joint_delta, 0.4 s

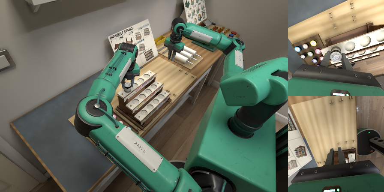R joints 113 83 -95 113 -80 105 -47, 451 -479 221, 0 0 -100, -98 20 0, 14. L joints 107 -2 -96 75 108 -88 35, 561 -142 198, 0 1 -100, -66 -75 0, 37. Torso joints 542. Camera 217 407 832, 27 -62 -74, -87 -48 8

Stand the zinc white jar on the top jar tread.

L498500499501498502501490
